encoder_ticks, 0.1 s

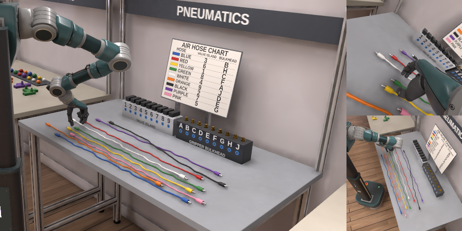R joints 39 62 -92 117 13 -87 133, 361 -284 41, 0 0 -100, 55 -83 0, 39, tips 15 20 124, 23 74 125, 7 74 126, -10 40 66, -21 39 60. Torso joints 894. Base. Camera -1469 -252 714, 91 -25 -32, -25 -97 6
2497,2749,1000,3385,2200,1058,3558,39,15,20,124,23,74,125,7,74,126,-10,40,66,-21,39,60,894,0,0,2048

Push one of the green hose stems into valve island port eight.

2494,2745,1000,3373,2199,1065,3557,36,15,23,124,23,72,125,7,71,126,-10,40,66,-21,39,60,894,0,0,2048
